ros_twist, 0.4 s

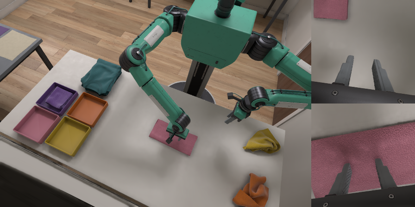R 578 12 32, 0 -1 -100, -4 -100 1, 44. L 426 235 183, 15 -21 -97, -97 14 -18, 35. Base. Camera 978 22 1049, -47 -17 -86, -40 91 4

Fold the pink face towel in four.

right_twist: {linear: {x: 0.000, y: 0.001, z: -0.016}, angular: {x: 0.00, y: 0.00, z: 0.00}}
right_gripper: {position: 0.044}
left_twist: {linear: {x: 0.000, y: 0.000, z: 0.000}, angular: {x: 0.00, y: 0.00, z: 0.00}}
left_gripper: {position: 0.035}
cmd_vel: {linear: {x: 0.000, y: 0.000}, angular: {z: 0.000}}
